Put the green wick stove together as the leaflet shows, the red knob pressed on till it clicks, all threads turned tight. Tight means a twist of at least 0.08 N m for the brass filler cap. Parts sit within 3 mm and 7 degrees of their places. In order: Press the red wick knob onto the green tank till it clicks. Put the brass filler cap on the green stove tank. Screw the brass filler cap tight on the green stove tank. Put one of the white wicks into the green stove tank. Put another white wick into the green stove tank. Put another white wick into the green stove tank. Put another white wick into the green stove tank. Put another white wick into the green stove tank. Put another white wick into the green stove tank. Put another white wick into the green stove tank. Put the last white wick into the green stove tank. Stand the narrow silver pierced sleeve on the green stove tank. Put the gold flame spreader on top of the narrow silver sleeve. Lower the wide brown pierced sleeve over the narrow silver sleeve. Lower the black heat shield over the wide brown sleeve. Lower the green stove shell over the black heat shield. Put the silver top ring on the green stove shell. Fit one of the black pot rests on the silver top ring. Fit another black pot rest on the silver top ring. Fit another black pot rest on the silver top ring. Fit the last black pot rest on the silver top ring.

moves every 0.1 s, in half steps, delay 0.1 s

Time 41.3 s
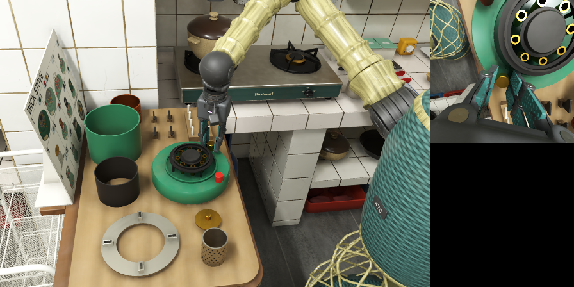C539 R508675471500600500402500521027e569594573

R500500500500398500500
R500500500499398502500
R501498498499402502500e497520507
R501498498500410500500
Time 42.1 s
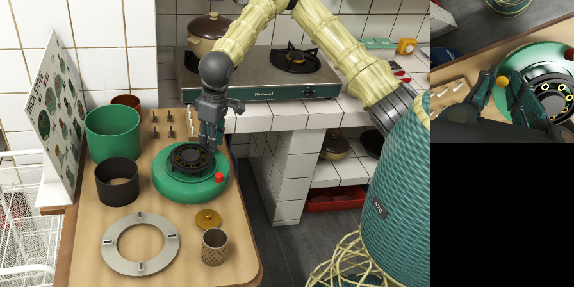C539 R508675471500600500456500410027e567602576

R501500498500496500500
hold
hold
R500498500500510500473
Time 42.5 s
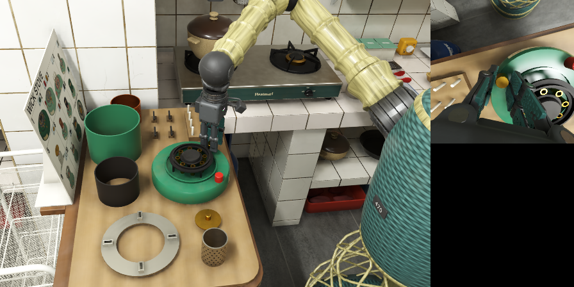C539 R509675471500600500463500407027e567603576

R500498500500524500500
R501500498500548500500
R501500498500572500500e503490497
R501500498500590500500
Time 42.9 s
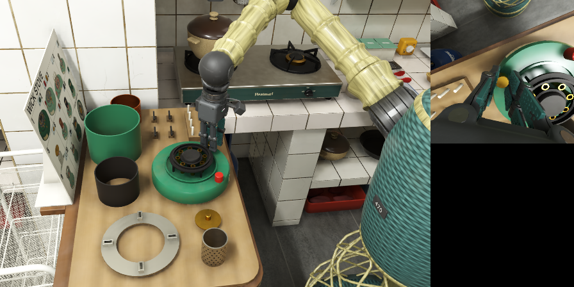C539 R508675471500600500446500416021e567601576

R501500498501598498500
R501500498501602498500e505480493
R501500498500602500500
R501500498501602498500e503478491
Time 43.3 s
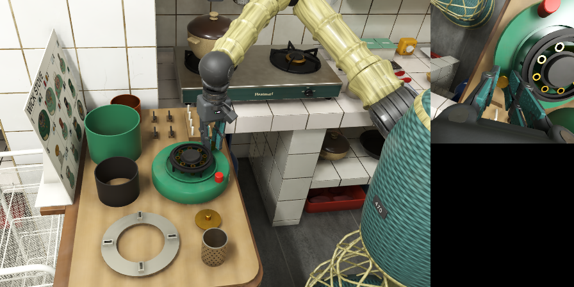C539 R508675471500600499404500472021e568598574

R501500498501604498500
R501500498501604498500e504476489
R501500498501604498500
R501500498501606498500e507472488
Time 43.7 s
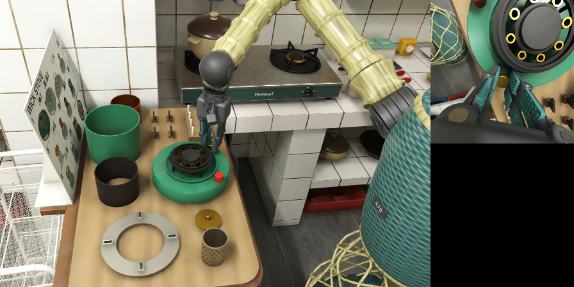C539 R508675472499600500412500547021e570592572

R501500498501608498500
R501500498501600498500e507472488
R501500498501572498500
R501500498499546497500
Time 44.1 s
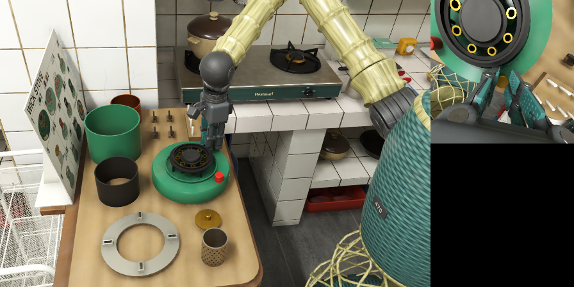C539 R508675471499600500470500595021e571586569

R501500498499536497500
R501500498501536498500
R501500498500536500500e501492496
R501500498500538500500
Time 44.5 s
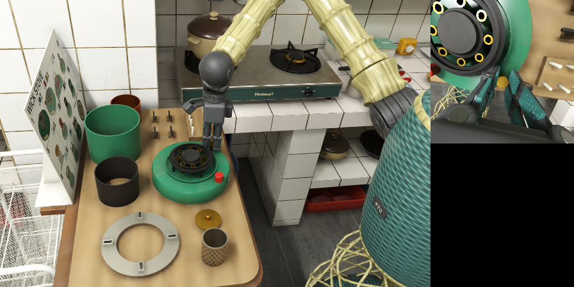C539 R508675471500600500501500600021e572582567

R501500498499562497500
R501500498501588498500e508466479
R501500498501576498500
R501500498500546500500
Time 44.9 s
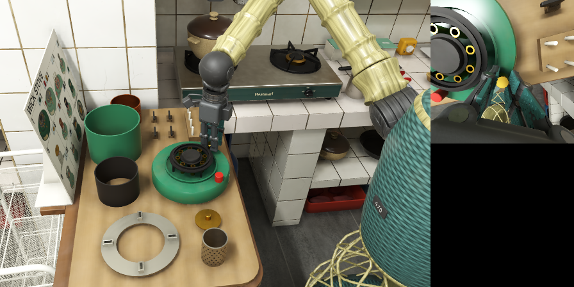C539 R508675472500600499538501593021e573578565

R501500498500530500500
R501500498501526498500e500494494
R501500498501524498500
R501500498501524498500
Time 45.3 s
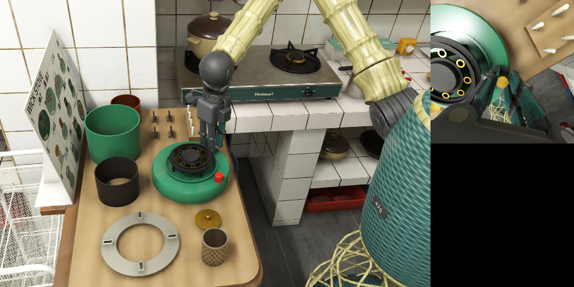C539 R508675472499600500570501572021e574574563

R501500498501528498500
R501500498500532500500e503486491
R501500498500536500500
R501500498501536498500
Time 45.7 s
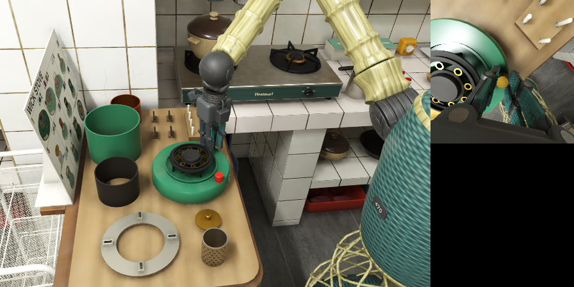C539 R508675472499600500583501556021e575572561

R501500498501536498500e502486488
R501500498500536500500
R501500498500536500500
R501500498501536498500e503482486
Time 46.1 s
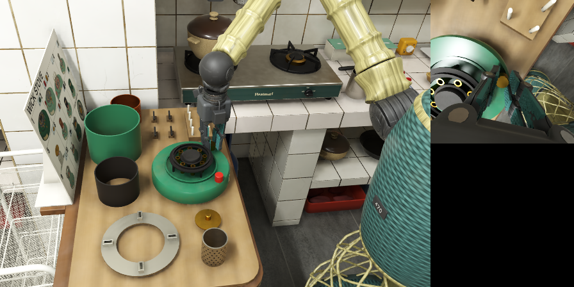C539 R508675472500600500594501534021e576568558

R501500498501536498500
R501500498500536500500
R501500498500536500500e505484487
R501500498501536498500
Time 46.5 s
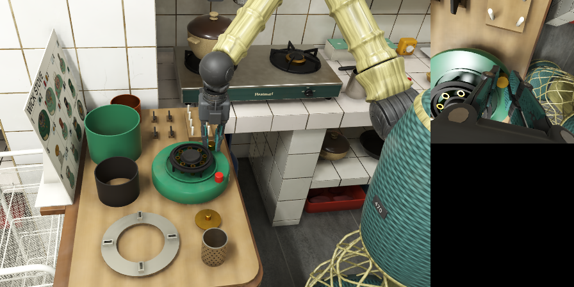C539 R508675471499600500600501504021e577563554

R501500498500528500500
R501500498500496500500
hold
hold
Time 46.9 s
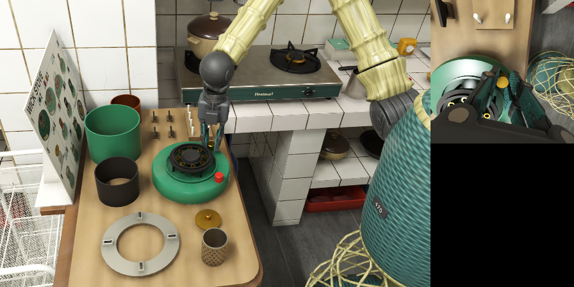C539 R508675471499600500599501489021e578561552

hold
hold
R501500498500500500510
R501500498500500500507
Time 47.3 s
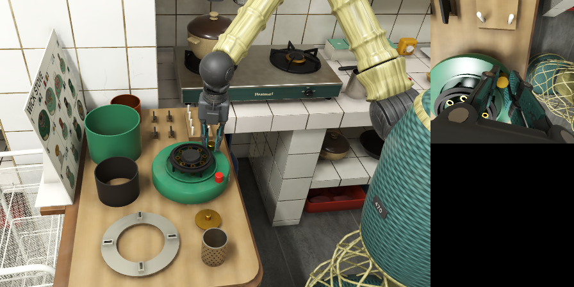C539 R508675471499600500600501492021e578561552

hold
R500498500
R500498500
R499486502500498500500e505506510
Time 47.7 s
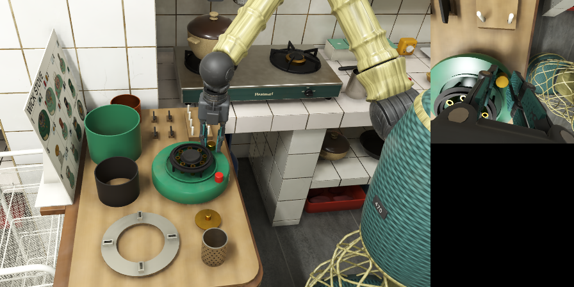C539 R509675471499600500600501492028e578561552

R498470506500494500500
R487466529500476500500
R475472557500456500500e519542558
R465482577500436500500e517566575
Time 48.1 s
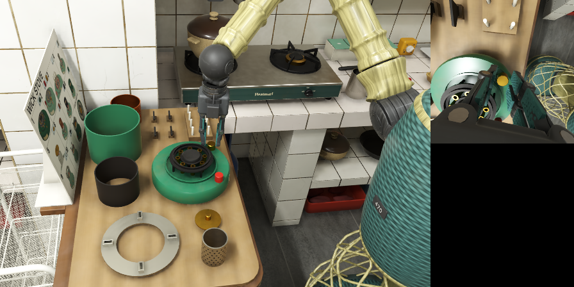C539 R508671473499600500600501496028e580563556

R462488584500420500500e514574576
R464490580502414501500e513572567
R467490577502412501500e511568557
R468494575502412501500e511566551
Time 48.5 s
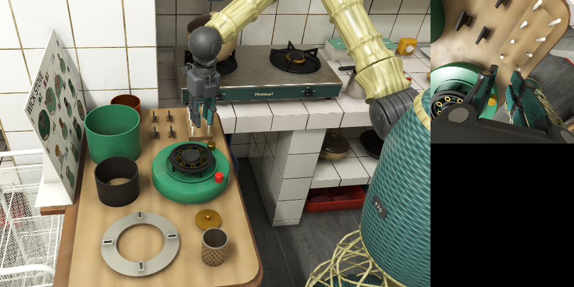C539 R500667491500600499585501552028e584578572

R465498577502412501500e509562544
R464500578502412501500e508566541
R464500580502412501500e501594548
R465506581502422501500e500604547
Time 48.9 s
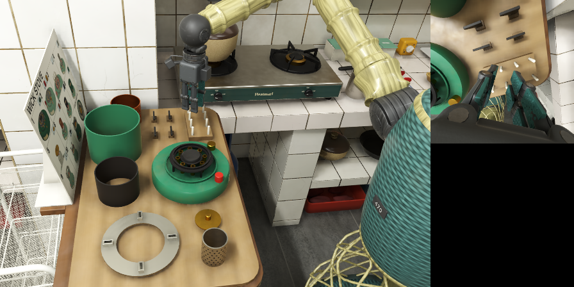C539 R493666509500600499535501594028e587593583

R466514579502434501500e503578533
R475522555502456501500
R489526524502478501500
R497520503
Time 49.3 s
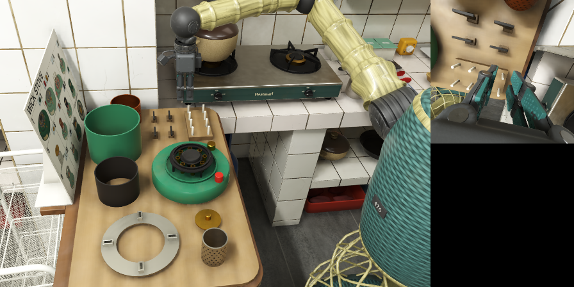C539 R486668524500600499490501599028e587610590

hold
hold
hold
hold
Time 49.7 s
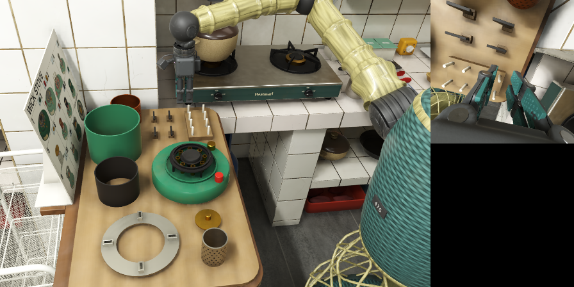C539 R486671525500600500484500599028e587610590

hold
R499500502
R500500500
hold
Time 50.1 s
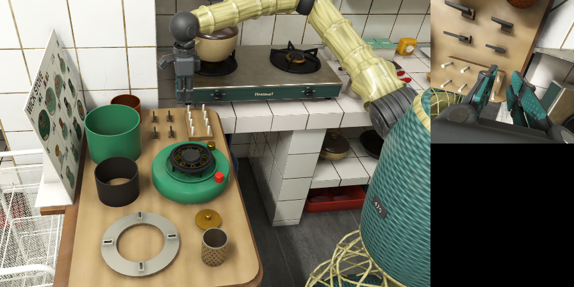C539 R485672526500600500485500599028e587611590

hold
hold
R500514496500500500489
R499528491
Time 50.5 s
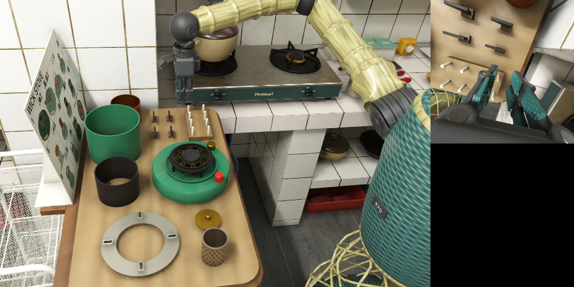C539 R485672526500600500485500599028e587611590

R498536493
R500534496
R501520496
hold
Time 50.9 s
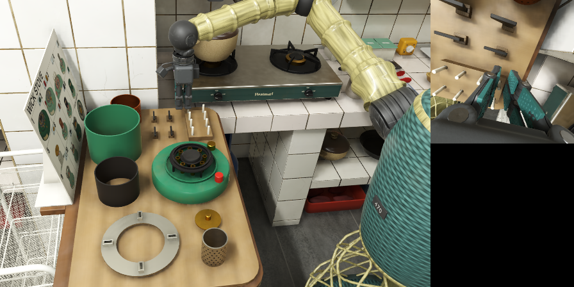C539 R485679525500600500485500599017e586612590

hold
hold
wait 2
R501498496
R501496496
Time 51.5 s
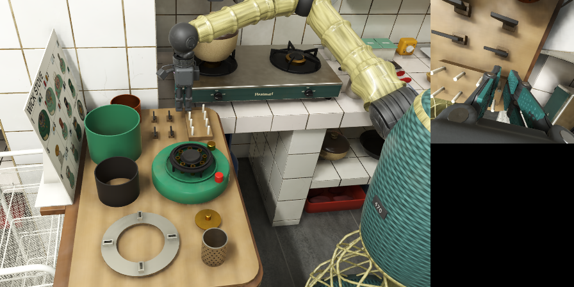C539 R485680525500600500485500599017e586612590

R501496496
hold
hold
R501500498500500500483
hold
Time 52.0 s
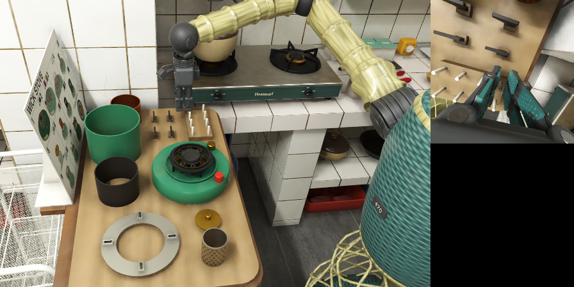C539 R485679524500600500485500599017e585611590

hold
hold
hold
R501486498
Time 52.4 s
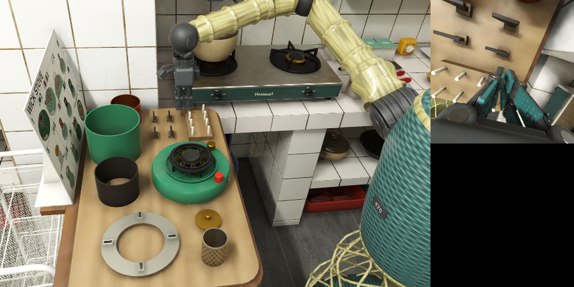C539 R485679524500600500485500599006e585612590

R501470498
R503448493e503490499
R504432484e500482494
R509426459
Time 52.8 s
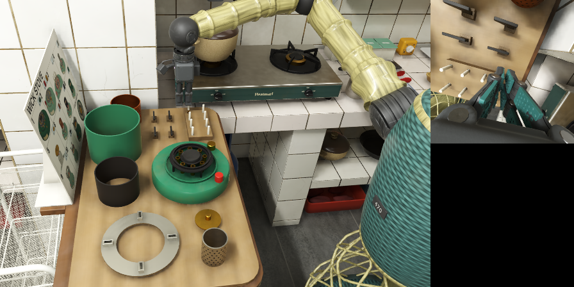C539 R485673524500600500485500599006e586610590

R514428428
R519438404
R522454395e470444459
R523466391e467450458
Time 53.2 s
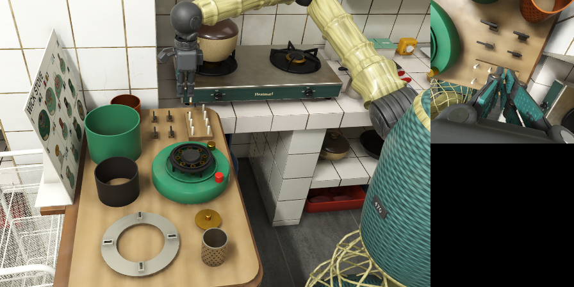C539 R488659510500600500485500599006e583599584

R522476389e467446451
R523484387e465448446
R524490383e463450444
R524496385e461452438
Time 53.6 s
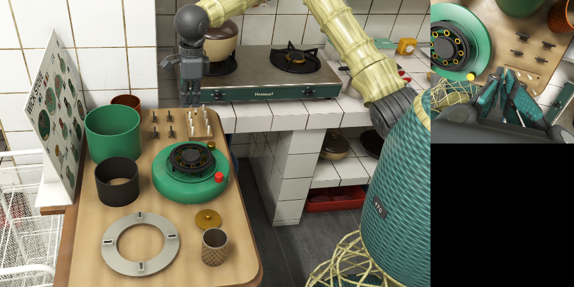C539 R493653487500600501485499599006e575587573

R523502387e460456436
R522508395e461462438
R520514407e464470442
R514524435e470486459
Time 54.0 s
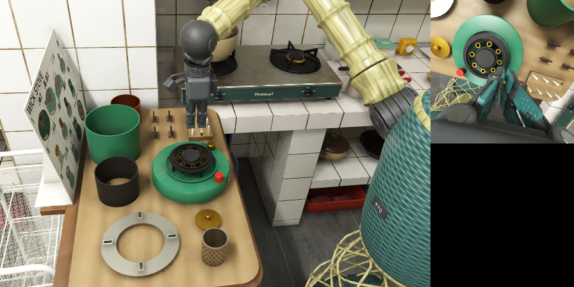C539 R498653463500600501485499599006e567577559

R506534468
R501526492
R500512500
hold
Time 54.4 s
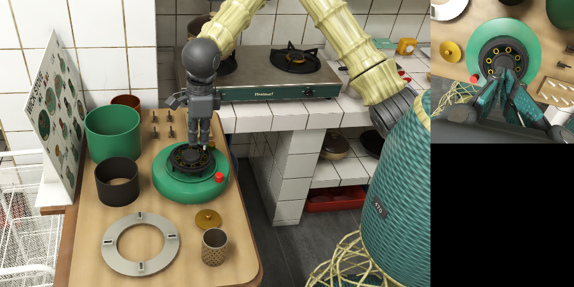C539 R499659454500600500485500599006e562575553

R501500498
hold
hold
hold
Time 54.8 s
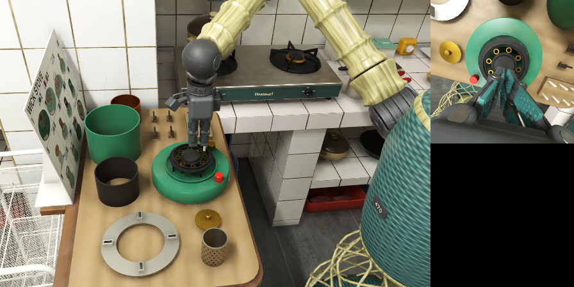C539 R499659454500600500485500599006e562575553

R500500500
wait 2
R500500500
R503502499
R503506499
R503510499
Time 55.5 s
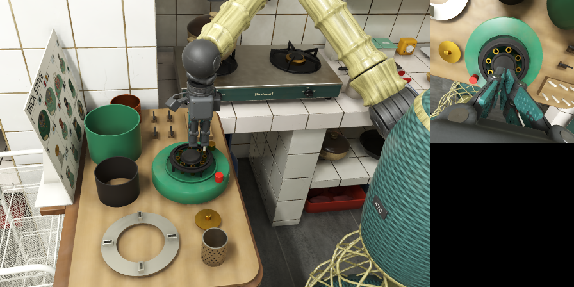C539 R500660454500600500485500599006e562575553

R503512499
R501512498
R501514498
R500500500
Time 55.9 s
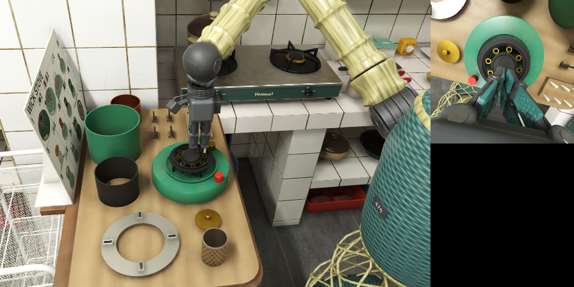C539 R500661454500600500485500599006e561575553

R500500500
hold
hold
hold
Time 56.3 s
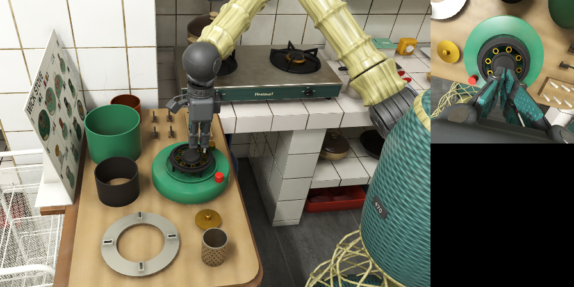C539 R500661454500600500485500599006e562575553

R501500498
hold
R501498496
hold
R501504496
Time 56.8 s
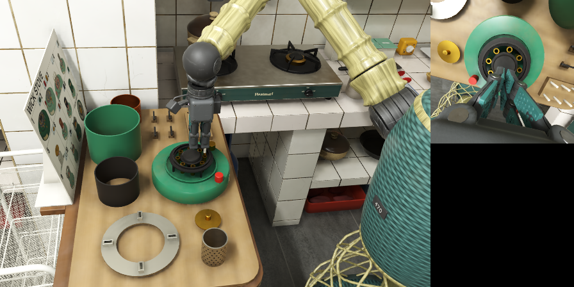C539 R500661453500600500485500599006e562575553

R501510498
R500510500
R500510500
R501510498
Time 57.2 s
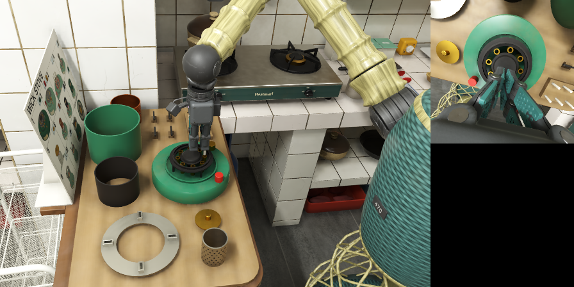C539 R500663453500600500485500599006e561575552

R501510498
R501510498
R500510500
R500510500
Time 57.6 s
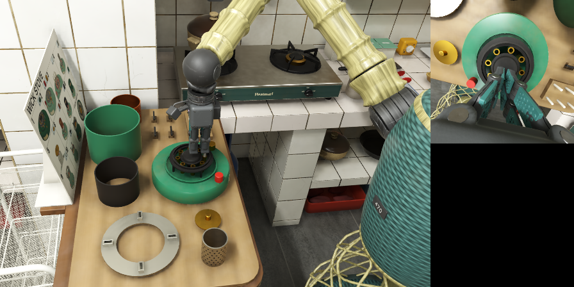C539 R500665453500600500485500599006e560576552

R500510500
R501510498
R501510498e495508502
hold
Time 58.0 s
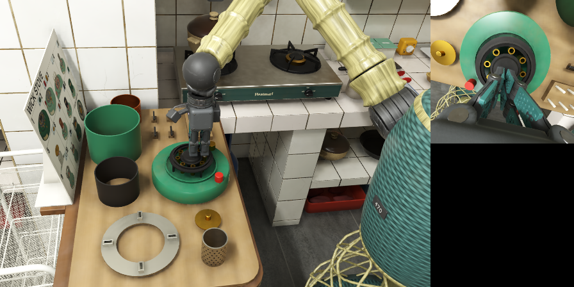C539 R500667453500600500485500599006e560576552

R500502500
hold
hold
R500500500500500500511
hold
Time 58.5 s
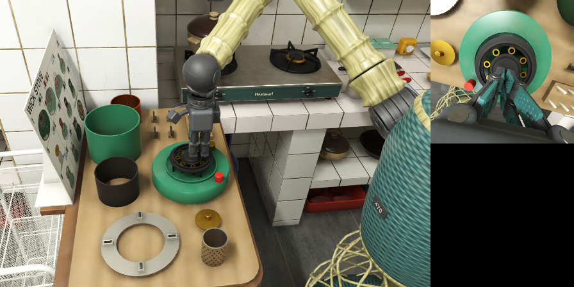C539 R500668453500600500485500599006e559577552

hold
hold
R500494500
R499478502
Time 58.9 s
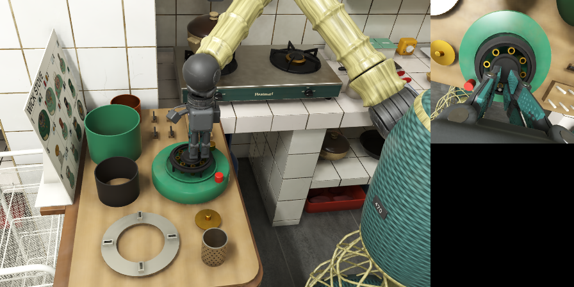C539 R500668453500600500485500599017e559577552

R497466514
R492468544e525510535
R485478575e534526558
R478494599e539538568
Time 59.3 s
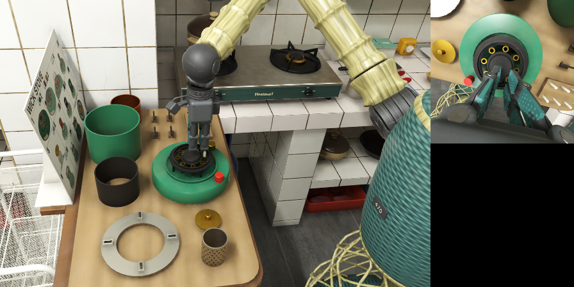C539 R499662457500600500485500599017e563577556

R475504608e541546569
R474510610e541550567
R476516611502500501500e541552562
R476522611e538552557
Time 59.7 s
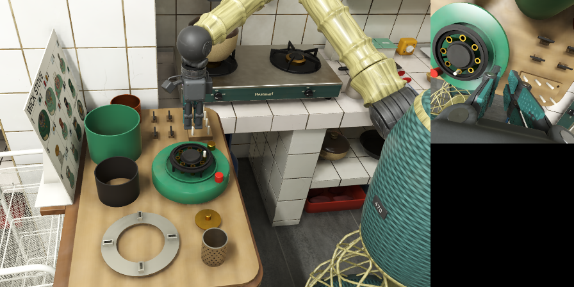C539 R494662480500600499485501599017e572587571

R475528608e536552552
R476534604e532554546
R480540593e528552540
R484546571e519540529
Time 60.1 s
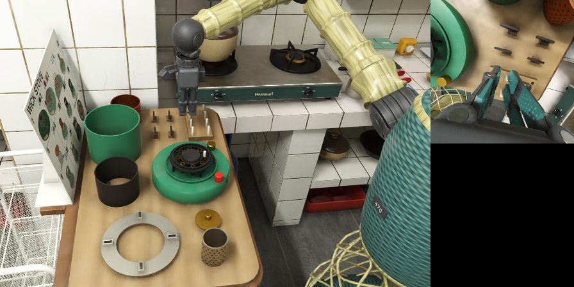C539 R489668504500600499485501599017e580599582

R490546545e508532518
R496540518
R499528502
R501514498
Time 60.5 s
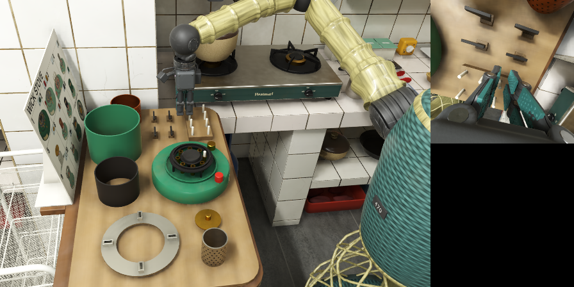C539 R486678515500600499485501599017e582607587

hold
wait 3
R501498498
R501498496
hold
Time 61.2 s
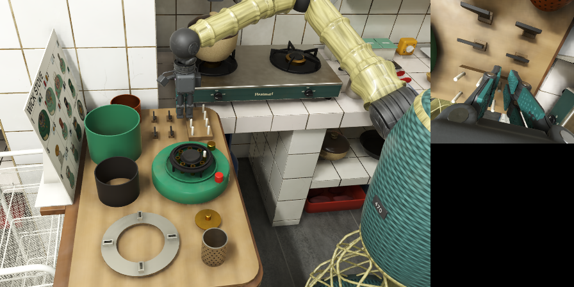C539 R487680515500600500485500599017e582607587

R501498498
hold
hold
R501498498500500500483
hold
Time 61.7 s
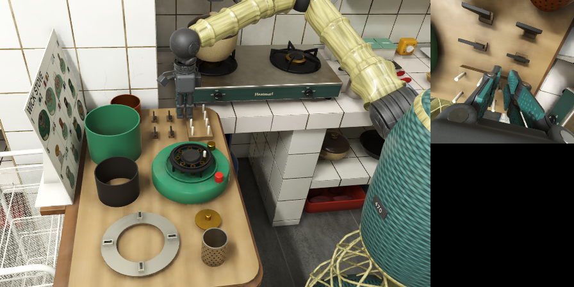C539 R487679515500600500485500599017e582607587

hold
R500500500
R500492500
R501474498
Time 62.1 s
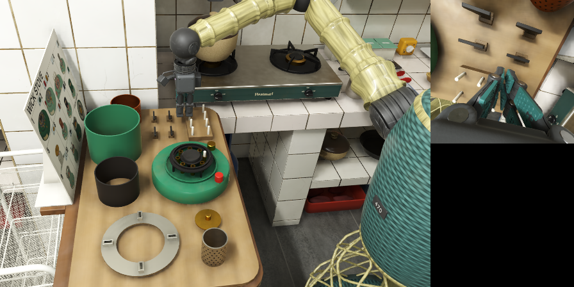C539 R487679515500600500485500599006e582607587

R503452493
R503428480
R507416458e495458479
R513420424e483448466
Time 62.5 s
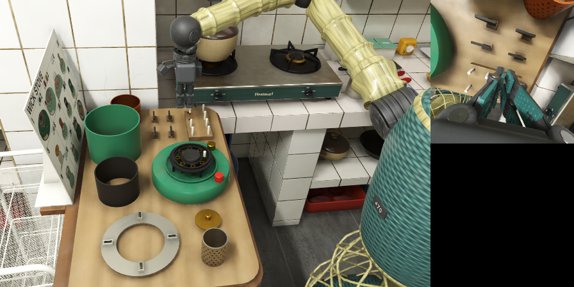C539 R487667512500600500485500599006e583603585

R518432400e473438453
R519446386e467434445
R522460378e463436439
R523474376e461440434
